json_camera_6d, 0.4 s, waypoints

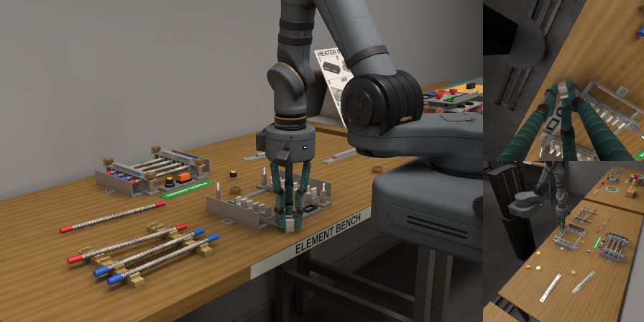R 100 123 1195, 2 96 28, -87 15 -46, 23. Base. Camera 487, -1 -96 -29
{"arm": {"position": [0.100, 0.123, 1.195], "rotation": [0.485, 0.240, -0.841, -0.874, 0.151, -0.461], "gripper": 0.023}, "base": [0.000, 0.000, 0.000]}

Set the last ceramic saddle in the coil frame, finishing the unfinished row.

{"arm": {"position": [0.092, 0.063, 1.184], "rotation": [0.523, 0.233, -0.820, -0.852, 0.159, -0.498], "gripper": 0.013}, "base": [0.000, 0.000, 0.000]}
